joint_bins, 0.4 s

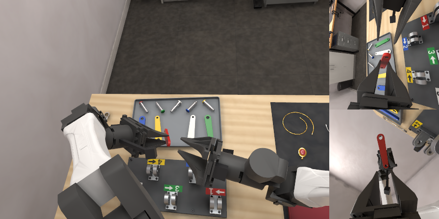R joints 69 35 107 -56 88 -40, 303 267 144, 32 94 7, -71 29 -64, 33. L joints -34 7 112 67 43 21, 332 321 126, 35 -64 -68, -71 29 -65, 18. Camera 82 224 720, 49 14 -86, 0 -99 -16

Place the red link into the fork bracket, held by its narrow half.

128 131 124 128 128 128 111 128 128 128 128 127 129 51
